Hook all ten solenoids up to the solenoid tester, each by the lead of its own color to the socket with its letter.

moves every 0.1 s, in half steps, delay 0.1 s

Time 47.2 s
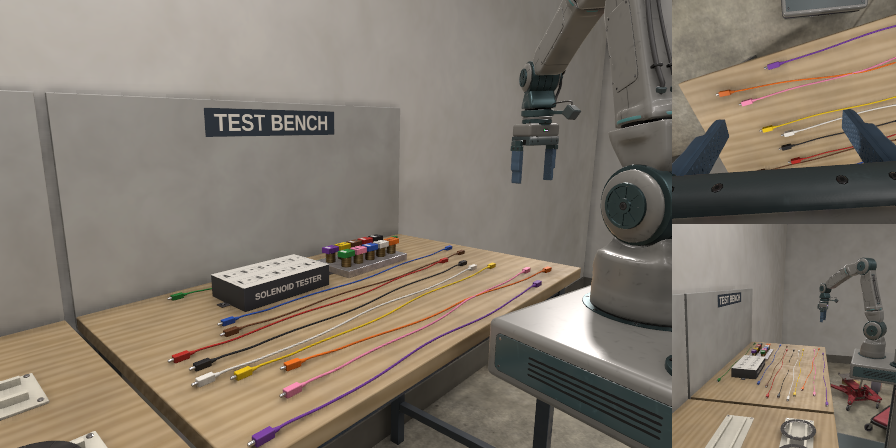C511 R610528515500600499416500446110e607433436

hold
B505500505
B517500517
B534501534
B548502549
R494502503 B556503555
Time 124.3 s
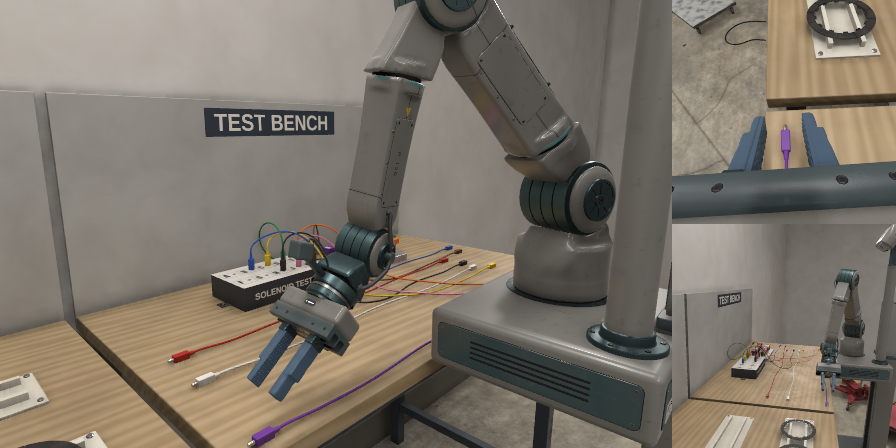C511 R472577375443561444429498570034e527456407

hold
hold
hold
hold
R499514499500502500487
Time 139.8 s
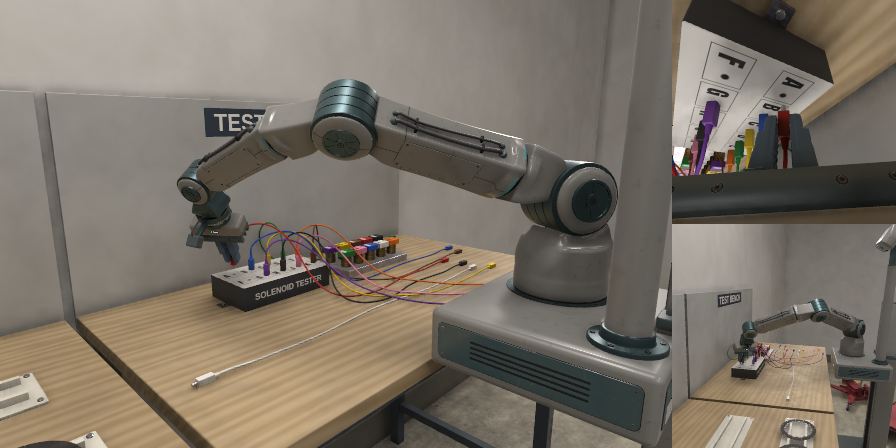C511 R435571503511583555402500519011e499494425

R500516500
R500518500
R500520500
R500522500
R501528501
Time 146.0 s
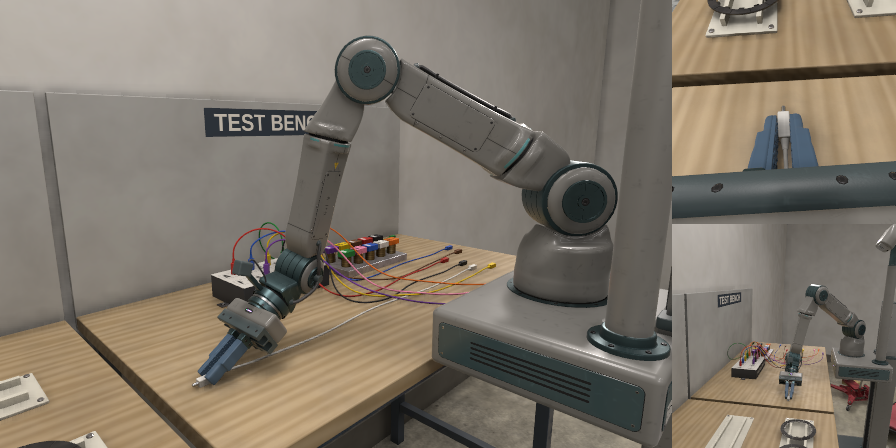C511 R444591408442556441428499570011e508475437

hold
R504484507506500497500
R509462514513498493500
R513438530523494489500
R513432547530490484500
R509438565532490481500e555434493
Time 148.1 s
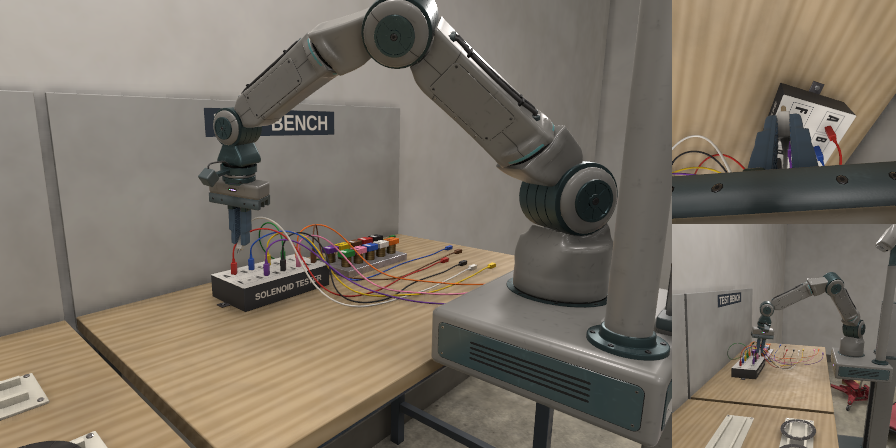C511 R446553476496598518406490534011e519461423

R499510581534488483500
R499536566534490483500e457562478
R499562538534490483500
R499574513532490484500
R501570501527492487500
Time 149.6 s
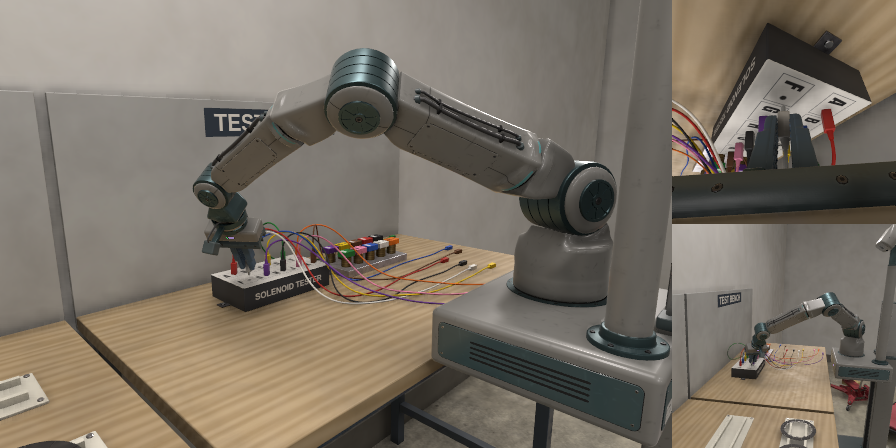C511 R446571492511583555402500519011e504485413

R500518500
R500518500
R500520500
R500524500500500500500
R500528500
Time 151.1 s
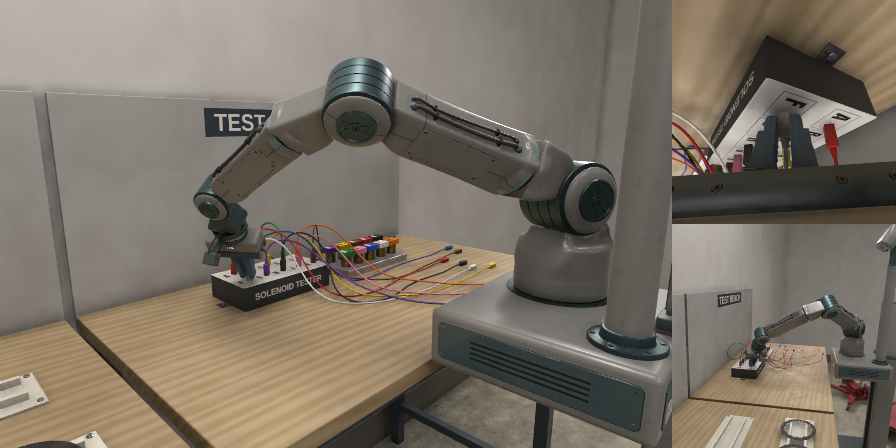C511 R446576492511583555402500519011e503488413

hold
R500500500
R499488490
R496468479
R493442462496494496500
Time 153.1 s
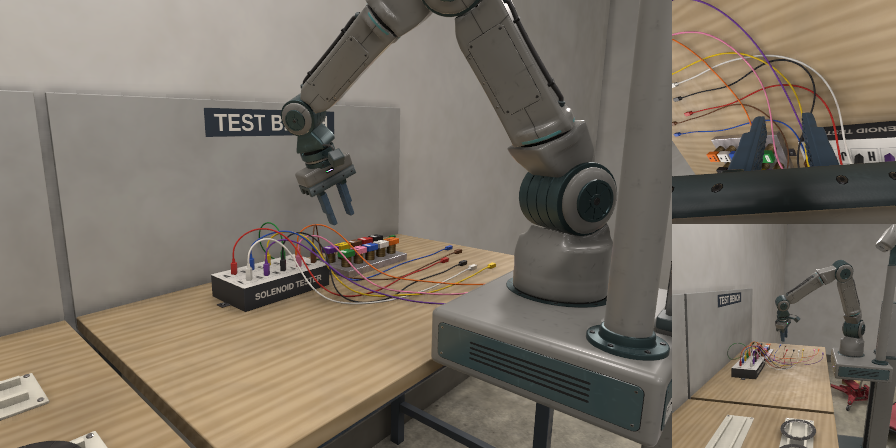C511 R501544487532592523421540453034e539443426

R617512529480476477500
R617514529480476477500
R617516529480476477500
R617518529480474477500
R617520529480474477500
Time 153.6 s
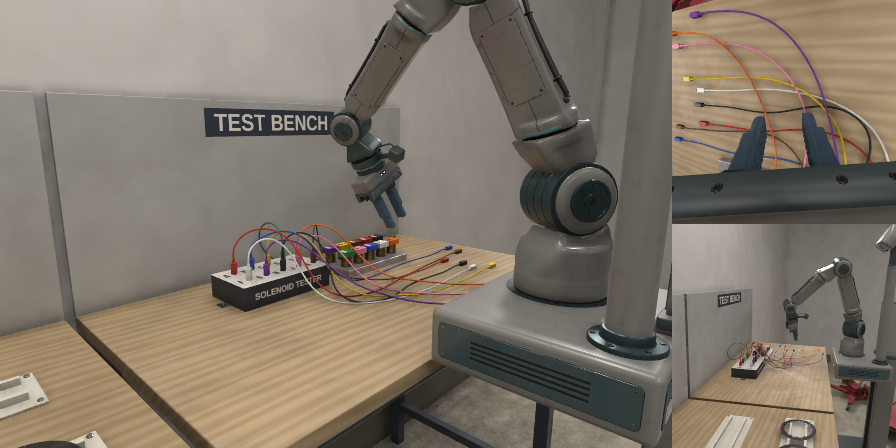C511 R531547494545588515442542430034e548438434

R617520529480476477500
R616520528480476477500
R615522529480476477500
R615524529480474477500e480512528
R615526529480474477500
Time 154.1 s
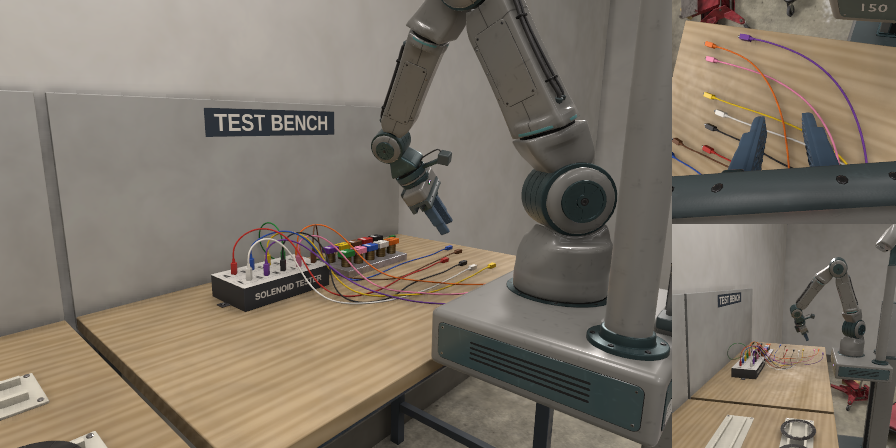C511 R561553501559580511467536413034e550438442

R613528528480474477500
R615530529480476477500
R615530529480476477500
R613532528480474477500
R613536528482474479500
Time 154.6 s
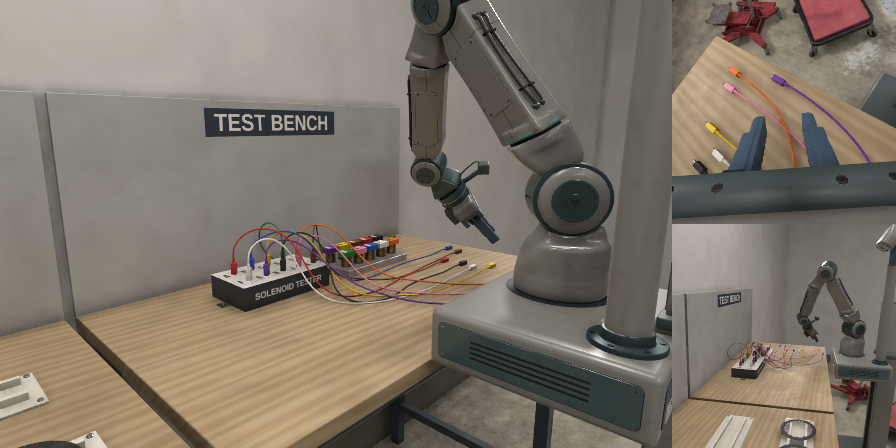C511 R590560508571570511493522403034e542444453

R610540528482474479500
R596548525482476479500
R575560521482478482500
R547566515484480485500
R520560508490484487500
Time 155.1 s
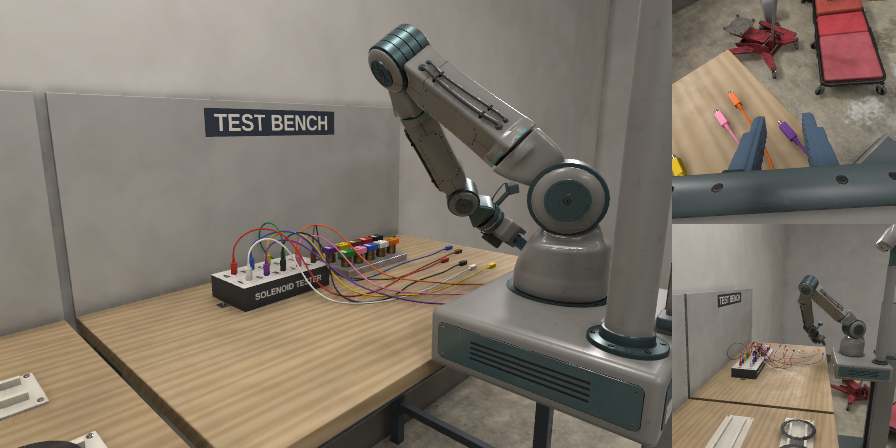C511 R614572514579560515516504401034e526465472

R504542501494490492500
R499520499
hold
hold
hold
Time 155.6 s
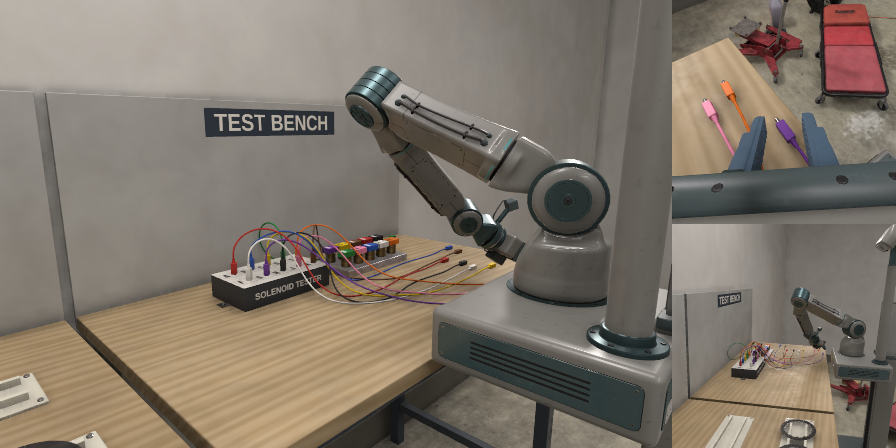C511 R616579514581556518522500402034e515482476

R508514503
R516530504500498500500
R517542506
R511544503
R507538501
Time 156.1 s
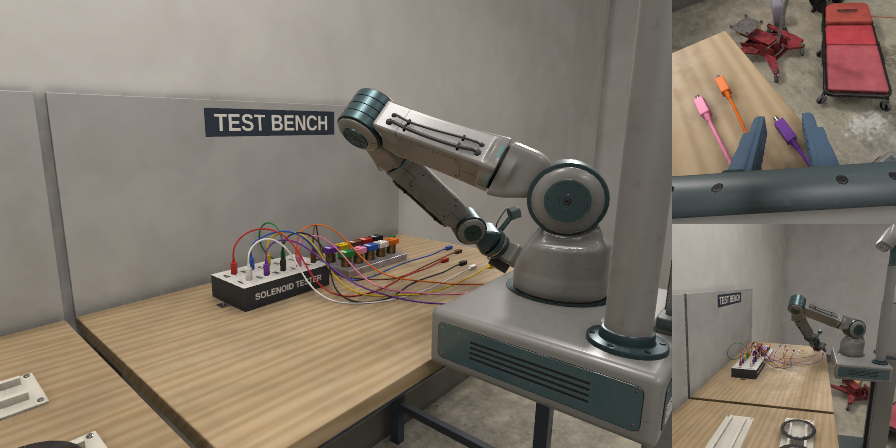C511 R618586515581556519523500403034e511492478

R503530500
R500516500
hold
hold
R499504501499500501466
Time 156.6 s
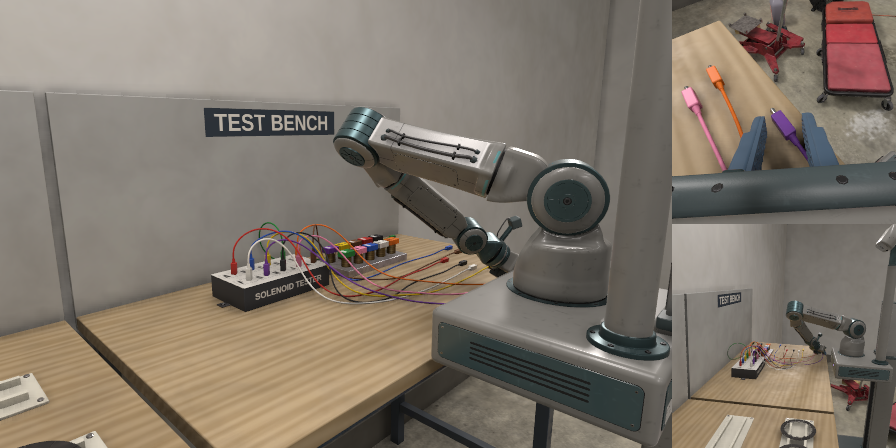C511 R619590515581556519523500403033e509501479

hold
hold
hold
hold
hold
R492480497499500507500
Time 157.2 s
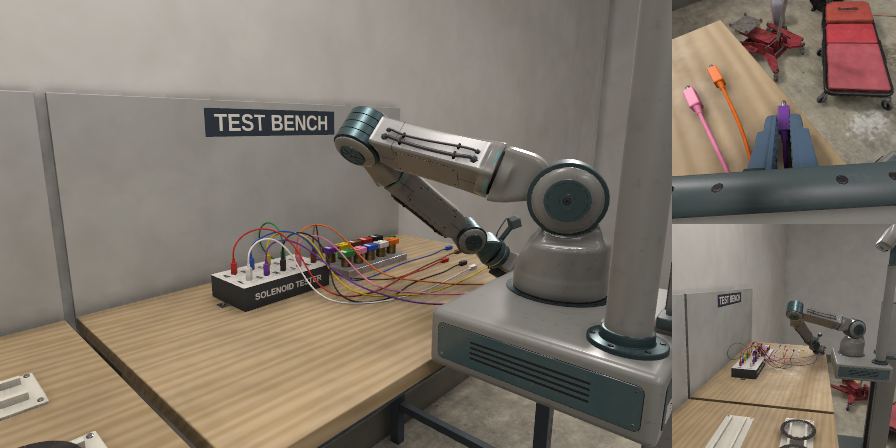C511 R619590515581556519523499403011e509500480

R480458497497500511500
R462442504496500518500e566346487
R442440513496500524500e593328477
R422442522494502528500e622324471
R408448527494502531500e647340474
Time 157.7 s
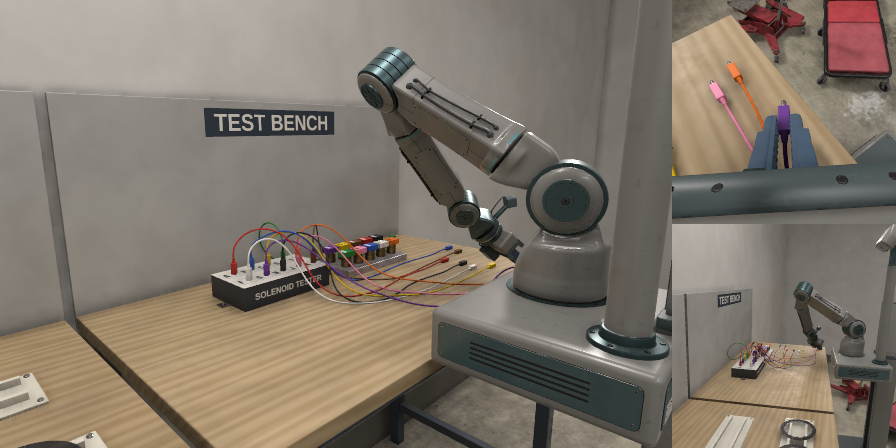C511 R609579517572567517523500403011e521474477

R397452536493502533500e647372477
R393452540493502535500e626410478
R390456540493502535500
R387460540493502535500
R386462541493502535500
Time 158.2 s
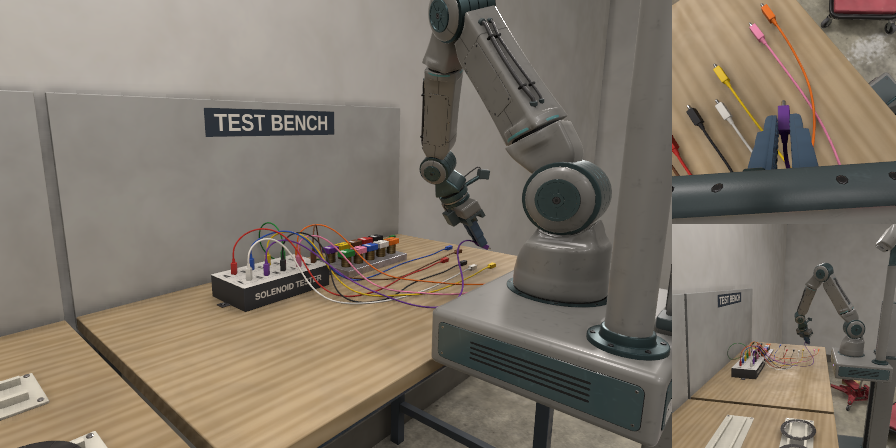C511 R583567526550586512521501402011e553444470

R386462541492500537500
R386464541493500538500
R384466543494502537500
R384466543493502535500
R384466543492502537500
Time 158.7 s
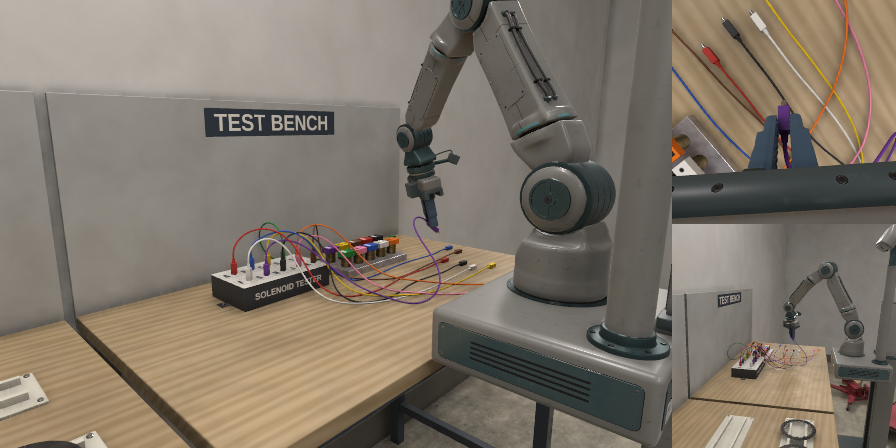C511 R554557536521598506519502402011e563441470

R386468544493502538500
R384470546493502538500
R383472544493502535500
R383474544493502535500
R381476543493502538500
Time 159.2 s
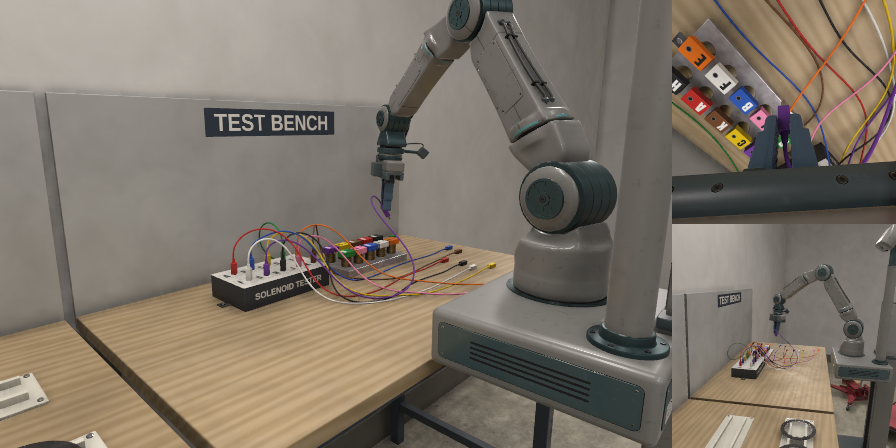C511 R525549547490599499518501402011e563444478

R380480544493502538500
R383494544494502537500
R388514541493502535500
R418546531493502535500
R459576519493502533500e510550558
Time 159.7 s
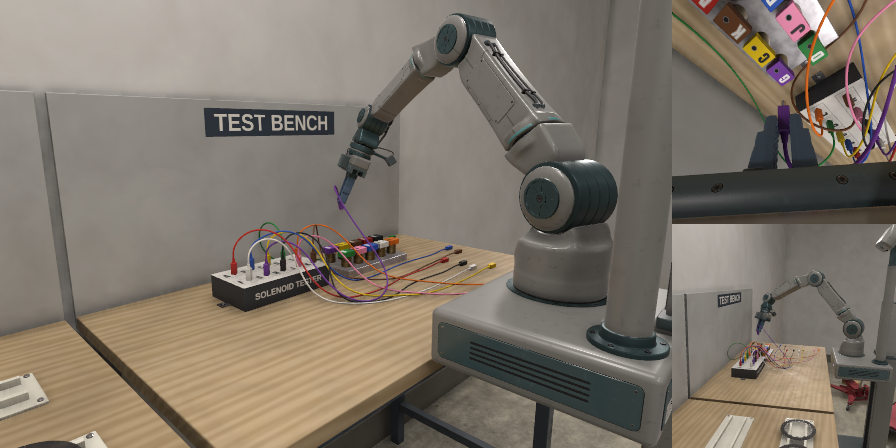C511 R495547558459591494517500401011e561454491

R492586506494502525500
R501576499497502517500
R501550499499502510500
hold
hold
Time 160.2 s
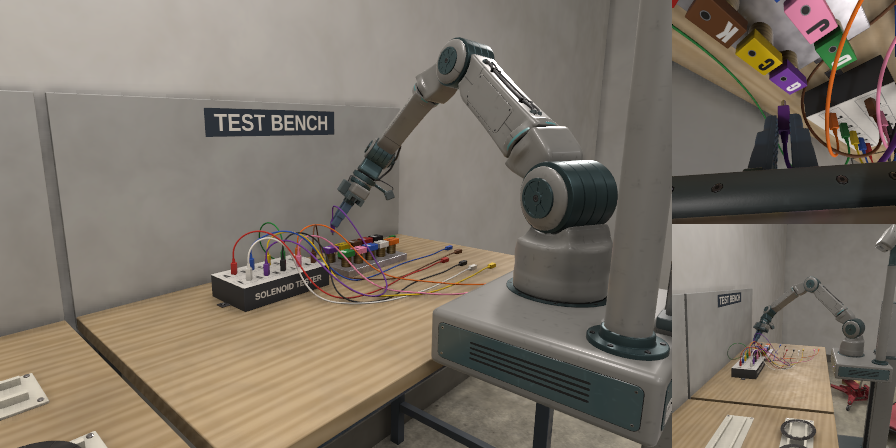C511 R493563559444583491515500401011e565464502

hold
R501502501
R501504501
R504520499
R506534497
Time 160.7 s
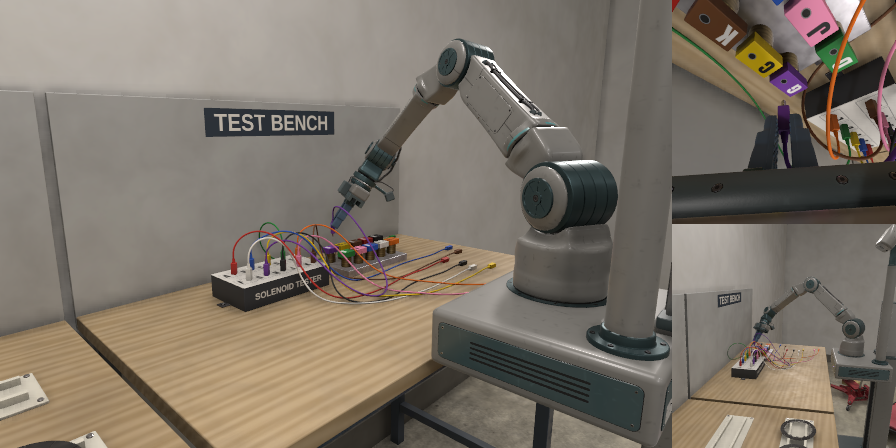C511 R493563559444583492515500401011e565464503

R504536499
R501524499
R499518499
R500518500
R500520500
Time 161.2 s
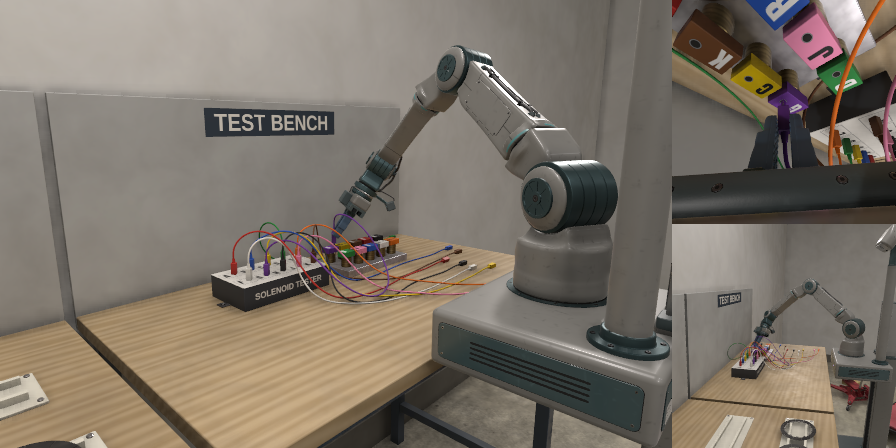C511 R493570559444583492515500401011e565467505

R503526500
R503532500
R503532500
R503528500
R503522500
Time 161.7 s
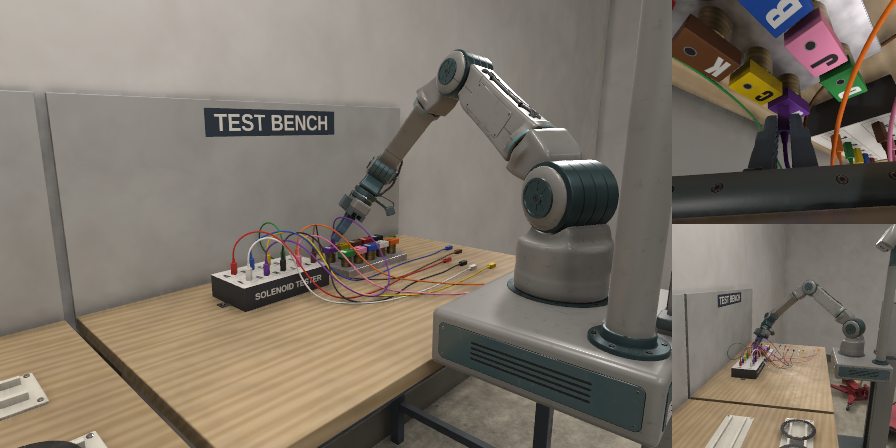C511 R493572559443582492515501401011e566469507

R503512500
R503502500
R504500499
hold
hold
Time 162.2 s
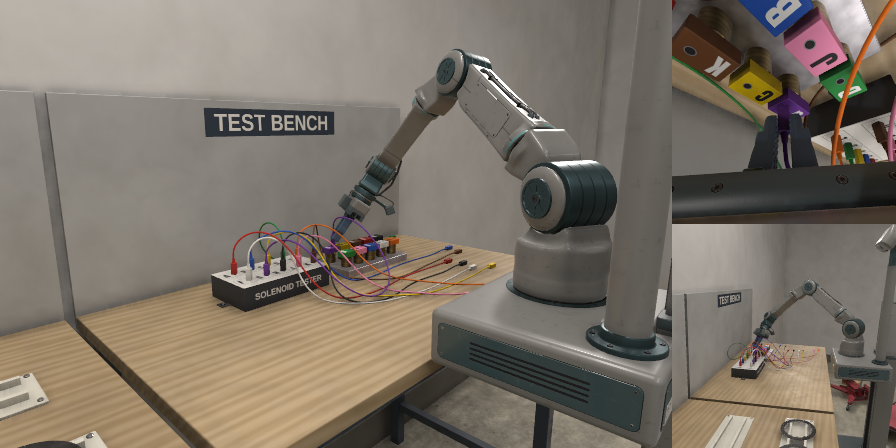C511 R493572559444582492515500401011e565469506

R500500500500500500500
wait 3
R503500500500500500510
R503500500500500500509
hold
hold
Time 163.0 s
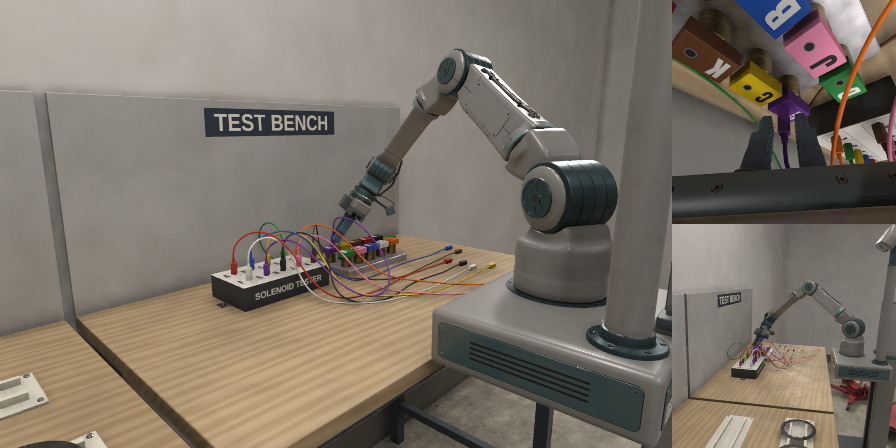C511 R493573559444582492515500401020e565469507

R504492501
R520474503500498497500
R534454506503496494500
R542440505510492487500
R544434507517488480500
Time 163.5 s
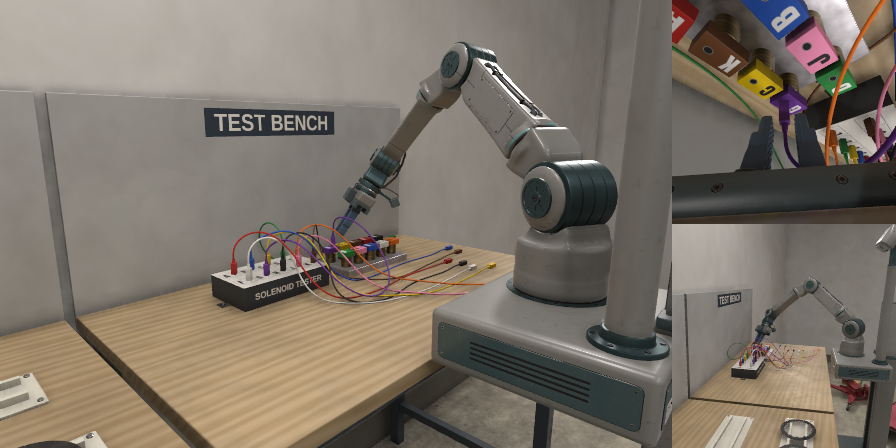C511 R498566559446584492517502401020e567465504

R548428505521484476500
R551430514521482473514
R557440531521480473500
R554458551523480472500
R551480568524482473500
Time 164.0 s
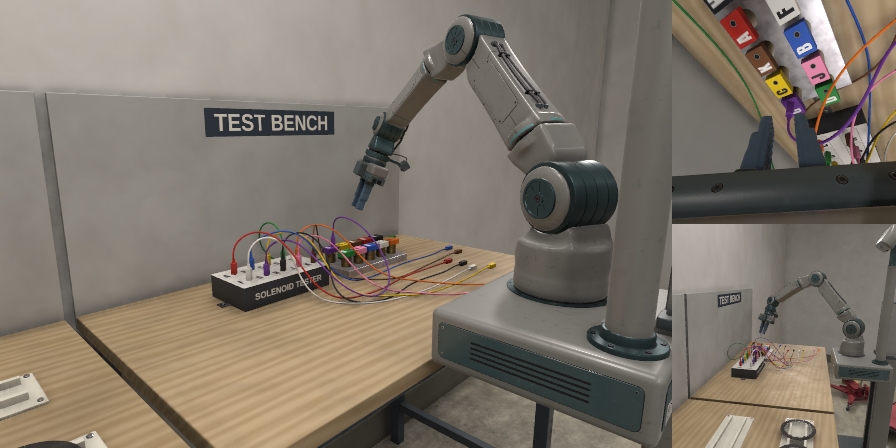C511 R511550564465594502533514407020e566454493

R547498578524482473500
R544508583524482473500
R541510586524480473500
R538512583524482473500
R538516583524482473500
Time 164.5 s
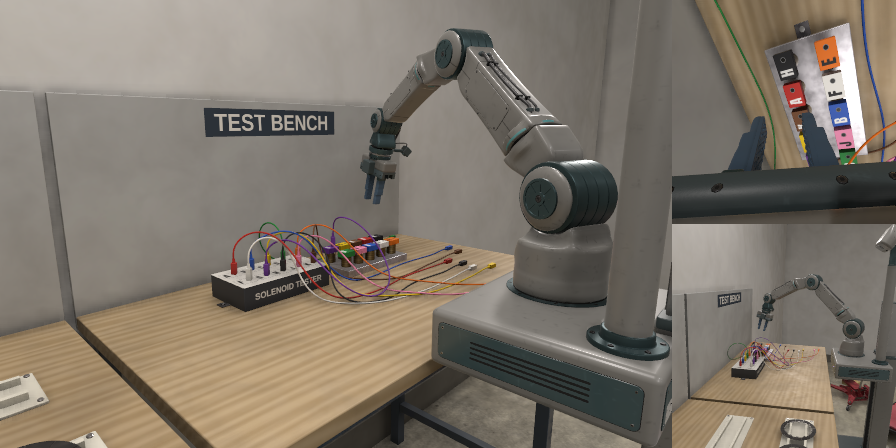C511 R522550584487598517553522418034e562459497

R537518585524482473500
R536518586524482473500
R536518586524482473500
R536520583524482473500
R536520583524480473500e477552526
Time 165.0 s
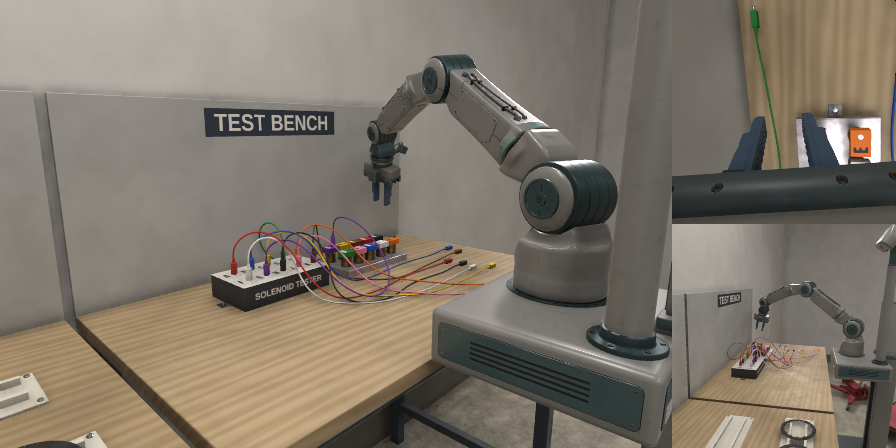C511 R531554606505593536570522432034e557470505

R537522585524480473500
R534524585525482474500
R534526585525482474500
R534528582525482474500
R534532582524482473500
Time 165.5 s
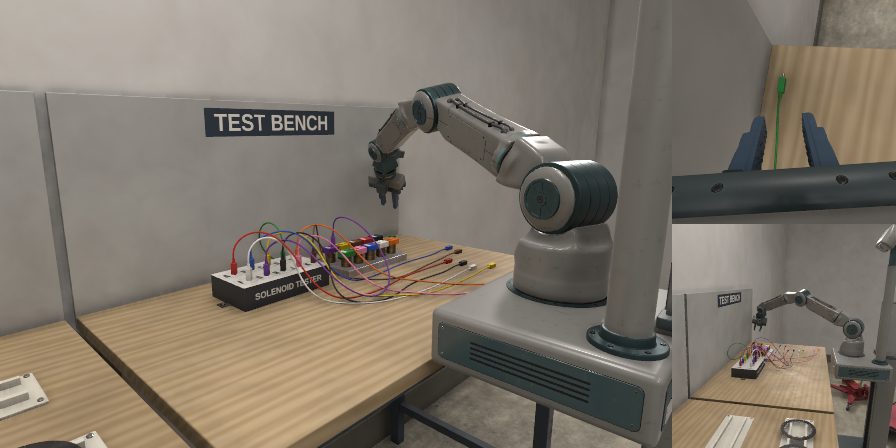C511 R540560627518581556585516450034e553485512

R534538579524482473500
R531548571524482473500
R523562551524482476500
R511568531521482479500
R504562513517486483500
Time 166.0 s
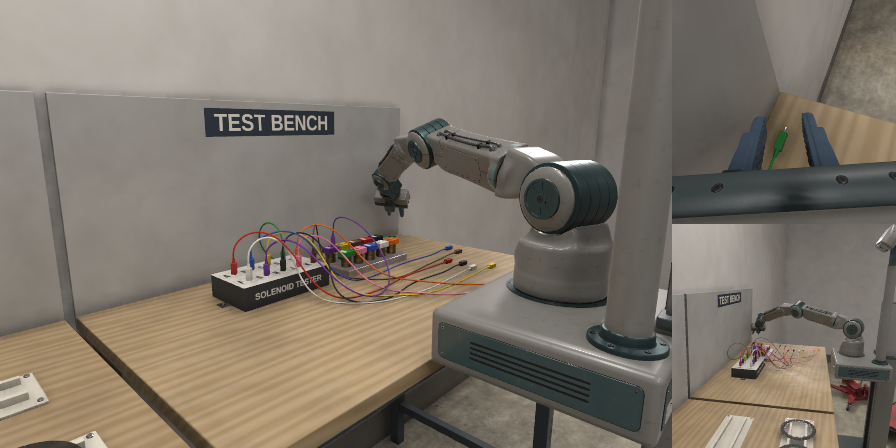C511 R548572644524563574594504466034e552505519

R501544504513490487500
R500522500
hold
hold
R493514501
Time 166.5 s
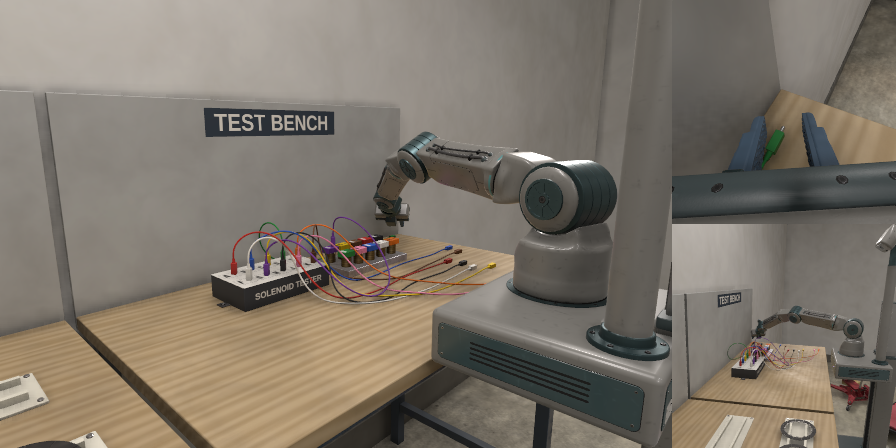C511 R548580645523556579596499472034e546513518

R486530506
R483546506
R487546504
R493540501
R499528501
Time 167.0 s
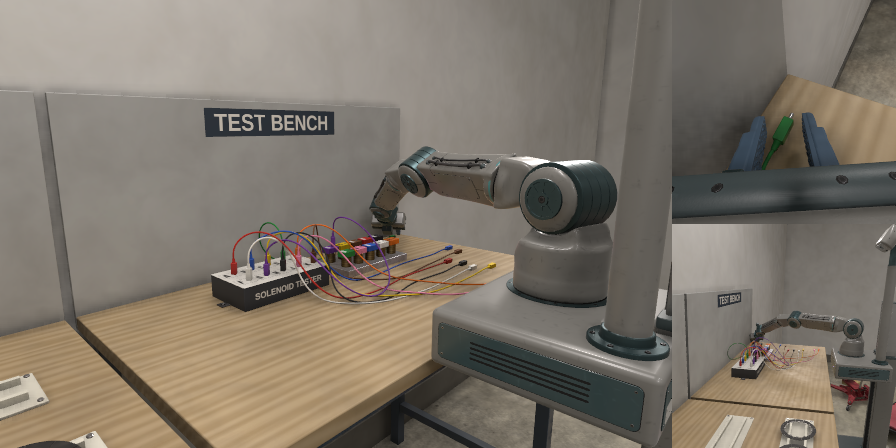C511 R545588645524556579596499472034e547521519

R501516501
hold
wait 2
R500500500500500500466
hold
hold
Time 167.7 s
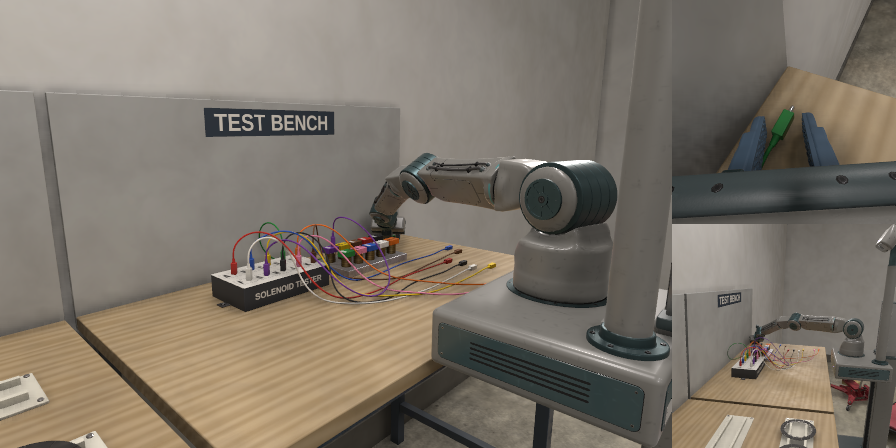C511 R545591646524556579596500472034e548525519

hold
hold
hold
hold
hold
R499480493497504503500
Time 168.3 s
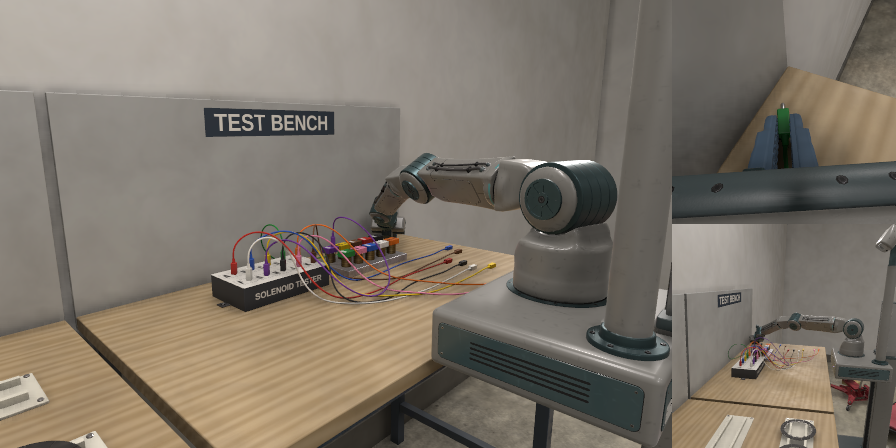C511 R545591646524556579596500472011e548525519

R494458483493508510500
R487436465487514518500
R480436446482518524500
R473442434479520527500
R469450424479520527500
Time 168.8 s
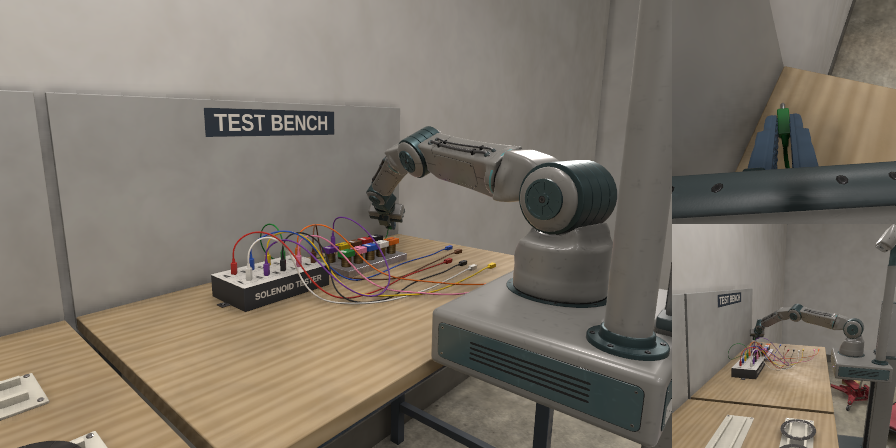C511 R542580638523566571592509462011e547510517

R467456420477520528500
R466460418477522528500e501416467
R467462420477522528500e504424467
R466466418477522528500
R467466417477520528500
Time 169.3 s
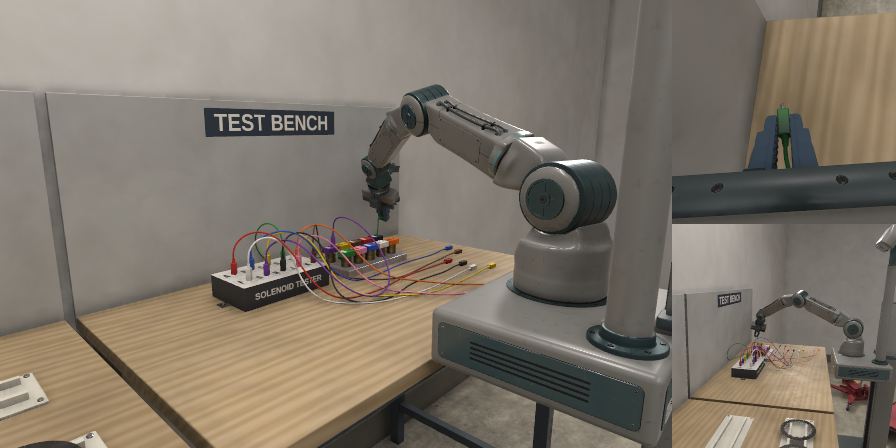C511 R534569618516583554580521443011e546487509

R467466417477520528500
R466466418480522528500
R466468418480522528500
R464470417477522528500
R467470417477520528500
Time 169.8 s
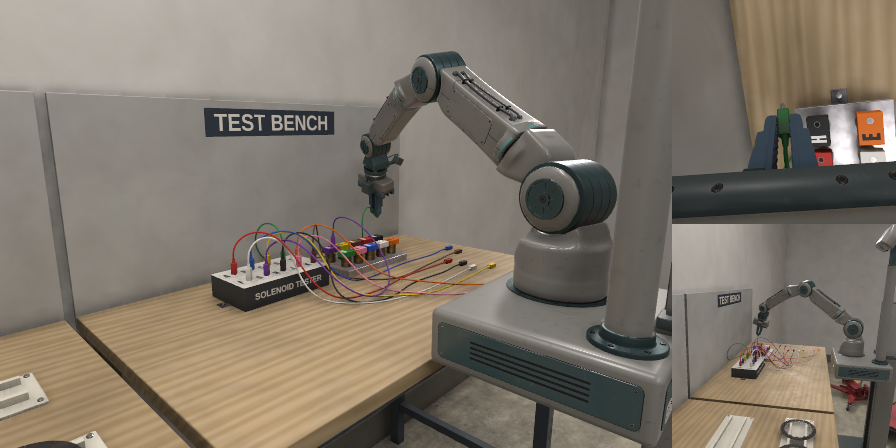C511 R525560597503593537561528426011e550470501

R467470417477520528500
R467470417477520528500
R464472417477522528500
R464474417479522527500
R466476415480520528500
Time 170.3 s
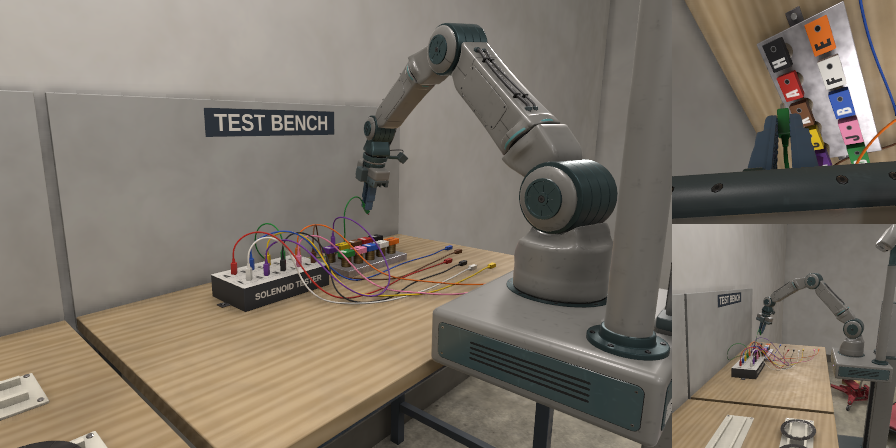C511 R516553576484597520539525411011e558457493

R464476414480520528500
R466480415477520528500
R464488417477520528500e523472469
R467510422477520528500
R473532434480520528500
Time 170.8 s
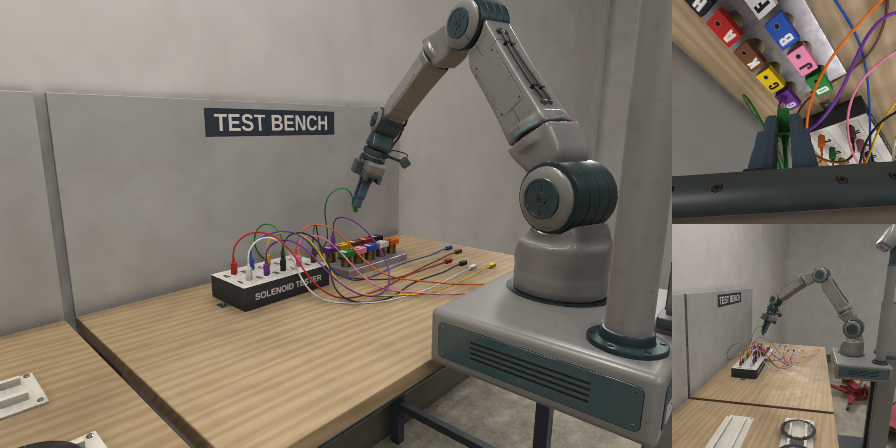C511 R507549554463593508517515403011e565448484

R484560462480520528500
R494576486480518526500
R500574500483514520500
R501556501490510513500
R500530500496506507500
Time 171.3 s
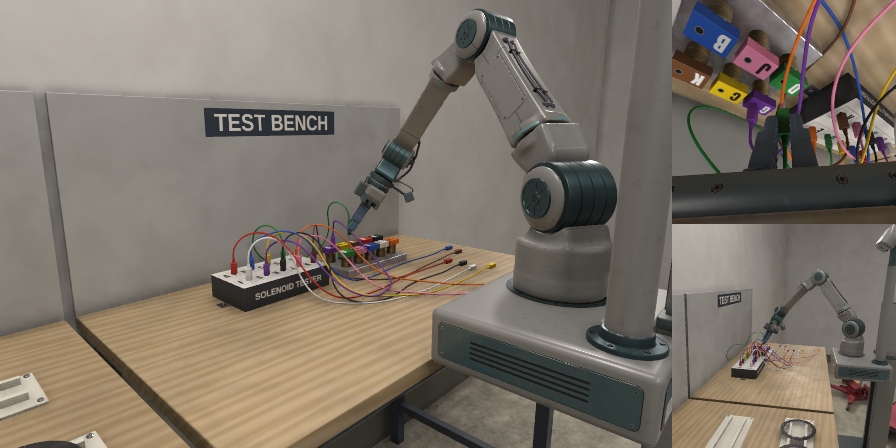C511 R504564547446584501500501400011e571452492

R500510500
hold
hold
hold
hold
R496506513
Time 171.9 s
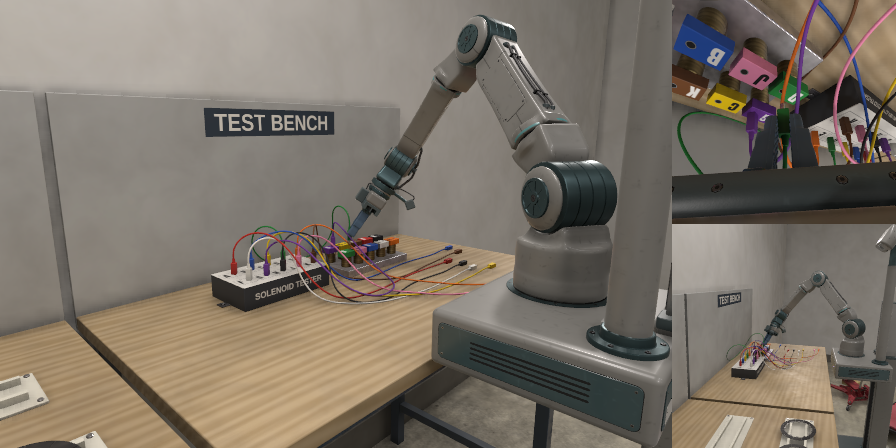C511 R504566547444583501498500400011e573455496

R494514523
R494520520
R497518508
R500512497
R500508492
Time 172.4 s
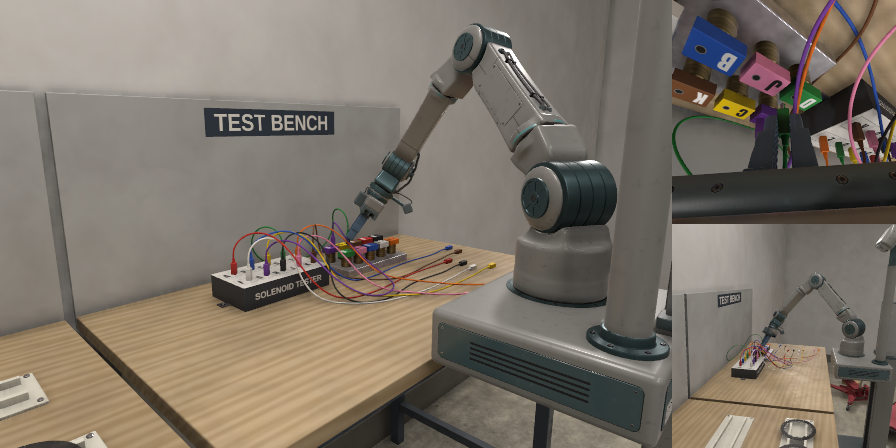C511 R503570550444583501498500400011e572458499

R500506486
R500502483
R500500480
R500500480
R499500493
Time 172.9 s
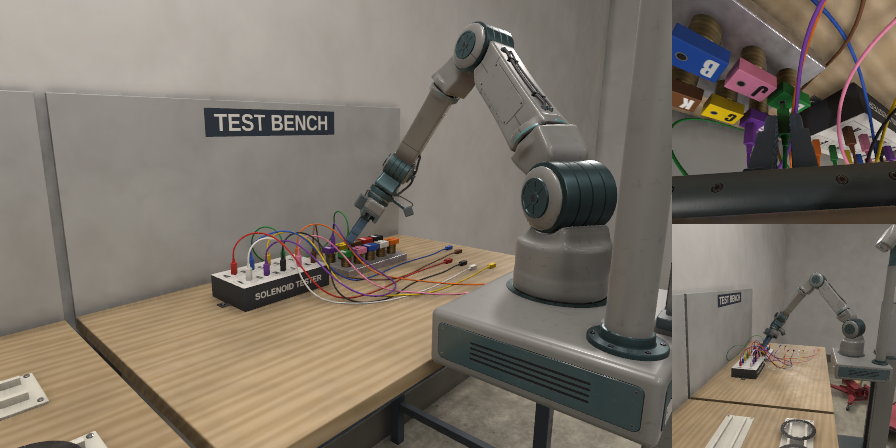C511 R503571546444583501498500400011e573457498

R500500508
R501508513
R500516506
R500522500
R499530501
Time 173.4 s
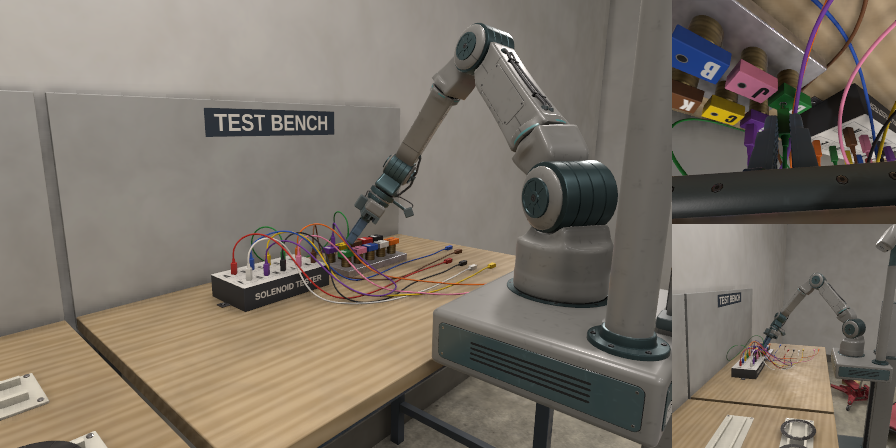C511 R503571547443582501498500400011e573458499

R499534501
R499530501
hold
hold
R497516500
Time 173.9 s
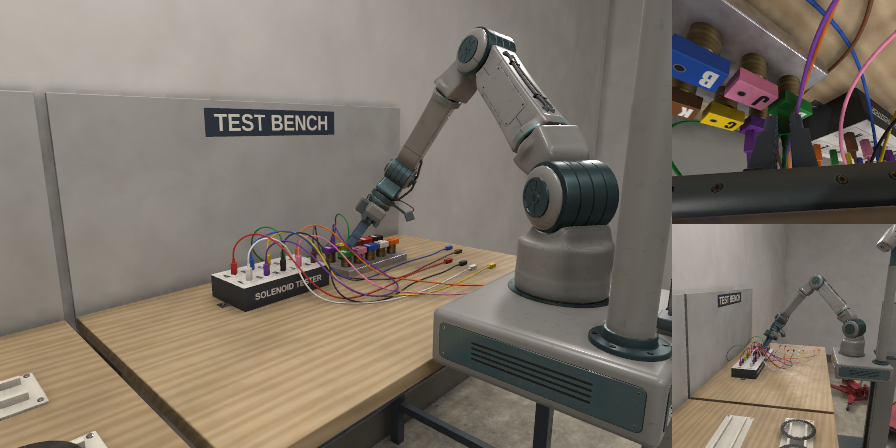C511 R503573547443582501499500400011e574460501

R497506500
R497504500
hold
hold
R500500500500500500500
hold
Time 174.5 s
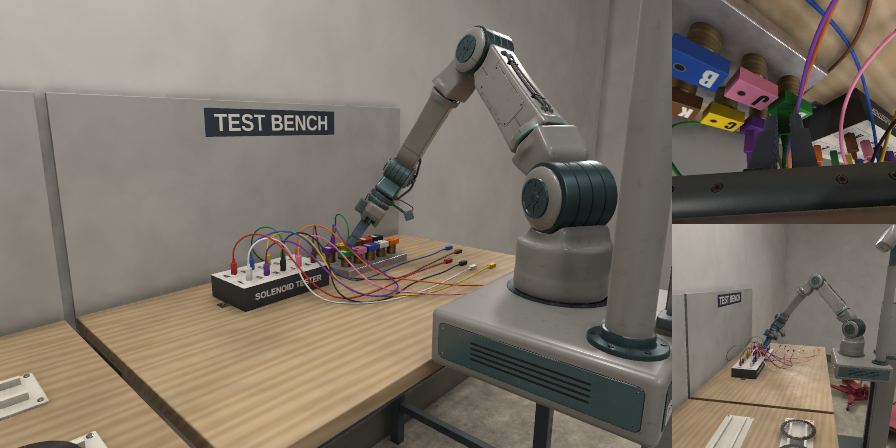C511 R503573547444583501498500400011e573459500

hold
hold
R500500500500500500510
R500500500500500500509
hold
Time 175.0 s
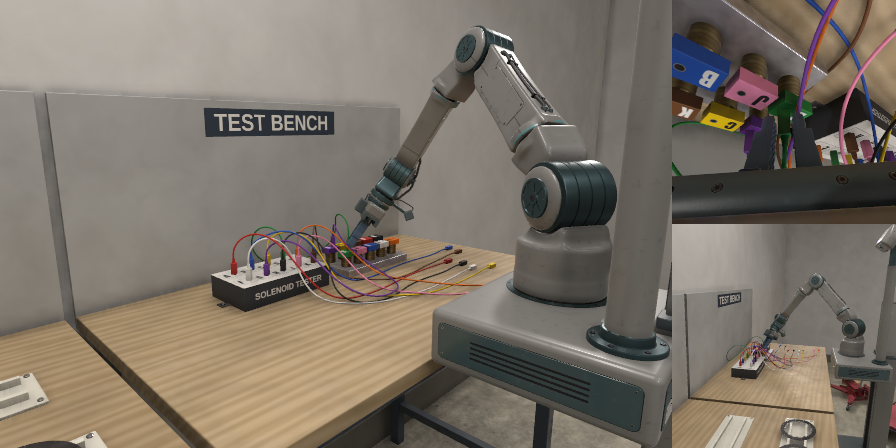C511 R503573547444583501498500400021e573459500

hold
R504494501
R514478500
R528458500501498496500
R540442497506494486500
R545434497508490475500
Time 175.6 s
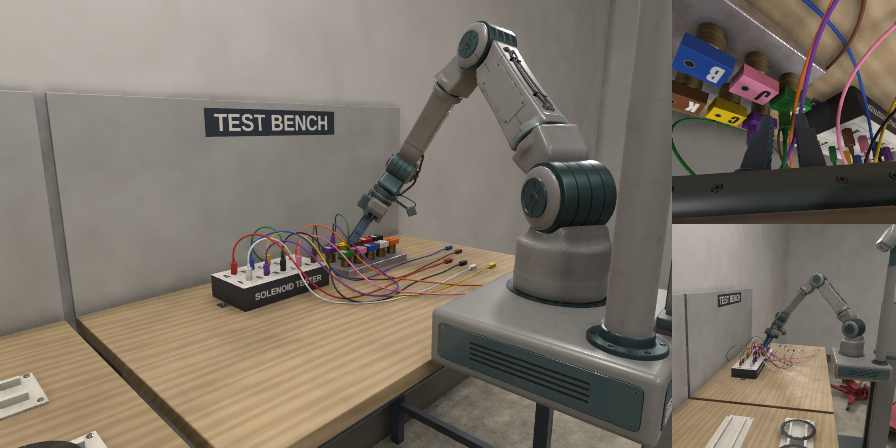C511 R506569547445583501499501400020e574456497

R548428497513488467500
R555428498513486465514
R568440500514486463500
R579458503514486463500
R588480505513486465500
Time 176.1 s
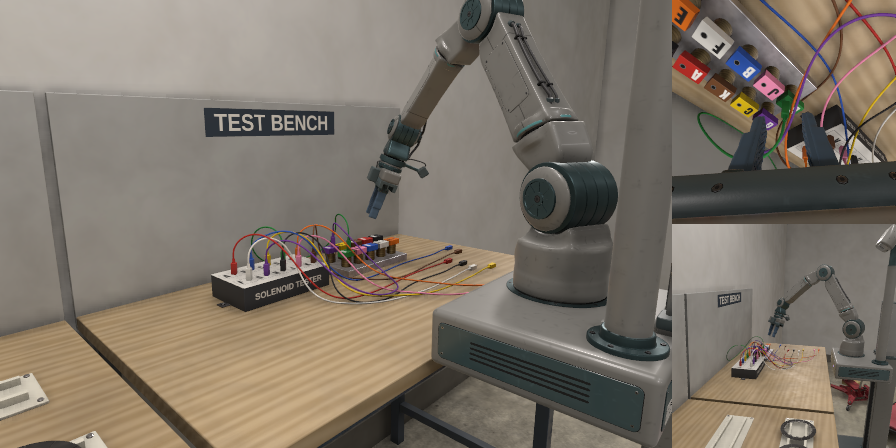C511 R520552547468594505511509401034e570444480

R593496505513486465500
R595508504513486465500
R593512505514486463500
R593518505514486463500
R592520507514484463500
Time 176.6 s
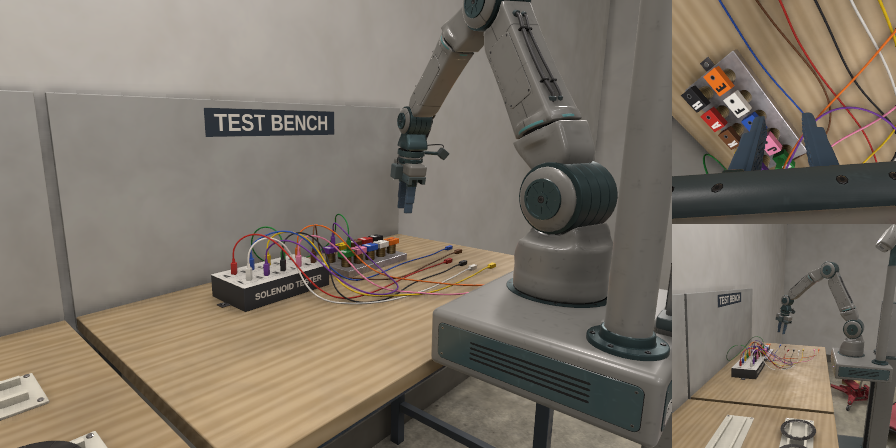C511 R543551548496599515527515405034e569440473

R592520507513486465500
R591520505514486466500
R591522505515486465500
R591524505514486463500
R591526505514486463500e445520502
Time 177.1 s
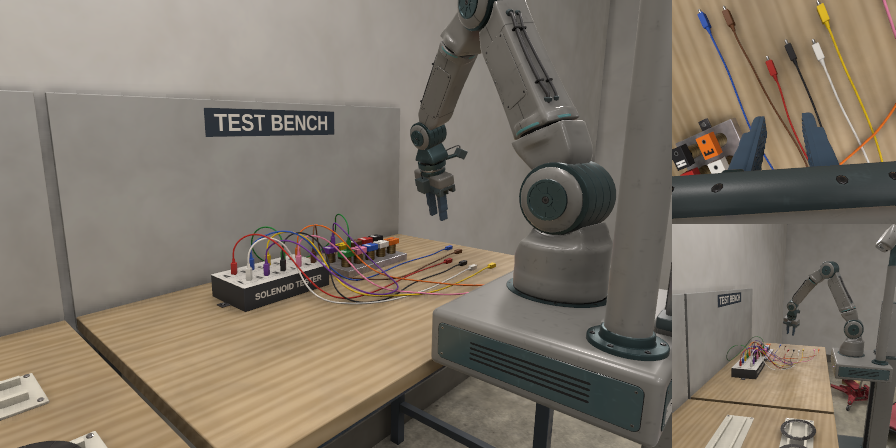C511 R566556550523593528543516411034e565440471

R591530505513486465500e428530505
R588532505513486465500
R582534505514486466500
R571534505513488470500
R559534503510490473500
